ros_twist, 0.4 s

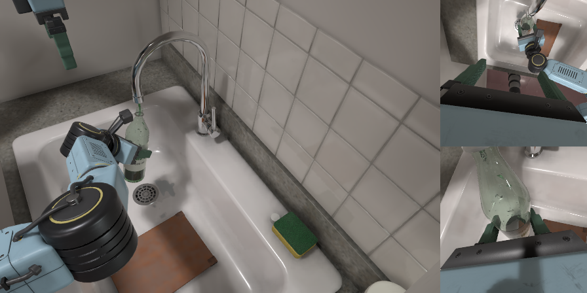R 500 63 56, 59 30 -75, 47 -88 1, 59. L 409 106 371, 0 0 -100, 0 -100 0, 110. Camera 365 -490 709, 39 52 -76, 84 -53 7

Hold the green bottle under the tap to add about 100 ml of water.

right_twist: {linear: {x: 0.000, y: 0.000, z: 0.000}, angular: {x: 0.00, y: 0.00, z: 0.00}}
right_gripper: {position: 0.051}
left_twist: {linear: {x: 0.000, y: 0.000, z: 0.000}, angular: {x: 0.00, y: 0.00, z: 0.00}}
left_gripper: {position: 0.110}
